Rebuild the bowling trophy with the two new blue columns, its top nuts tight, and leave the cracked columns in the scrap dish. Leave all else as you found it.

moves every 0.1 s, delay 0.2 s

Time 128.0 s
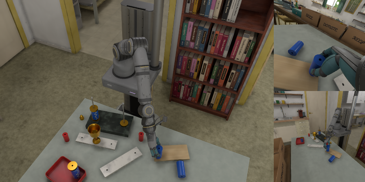C547 R529774410541591490477500403031t513515605i517558606m503559606e503684502

Rt501513498i500495498m500495499
Rt501511498i500495498m500496499
R499498500t501511498i500495498
R499491500
R498483502500499499500t500510498i500494499m501496499
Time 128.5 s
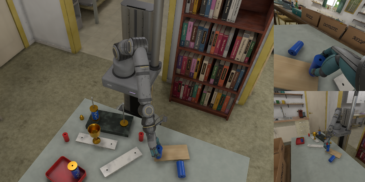C547 R529774410541591490477500403029t513516604i518557605m503558605e503684502

R493475508500497500500
R485471515500495500500
R477466523500493500500
R470462529500491500500
R467459533500489500500t501512498i499493498m500495498
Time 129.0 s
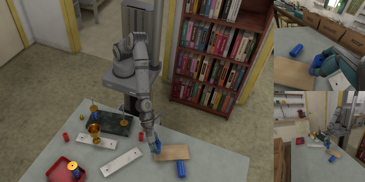C547 R526766413541591491481500402029t513516604i518557605m504558606e503680506

R466459534501488501500t501513498m500494498
R466459534501488501500t501514497i499492498
R466459534501489501500i500492498
R466458535501489500500
R466458535501489500500
